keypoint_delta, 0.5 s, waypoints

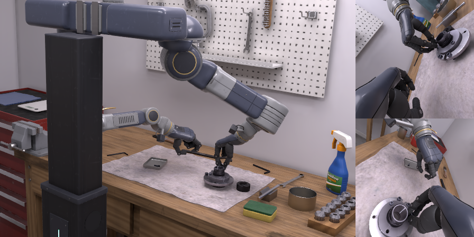R 193 610 1629, -9 99 -6, -71 -2 71, 1, tips 14 37 124, 24 52 126, 6 54 125, -10 42 59, -21 41 53. L 73 606 1736, 24 91 34, -96 27 -4, 8, tips 17 -30 106, 18 -64 108, 7 -43 74, -10 -40 66, -21 -39 60. Base. Camera 677, 1 26 97, 100 -4 0

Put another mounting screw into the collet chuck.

R500501500504501495494501505t500496500i500504500m500505500r500500500l500500500 L500500500496501500504499500t500500500i500501500m500500500r500500500l500500500 B500500500
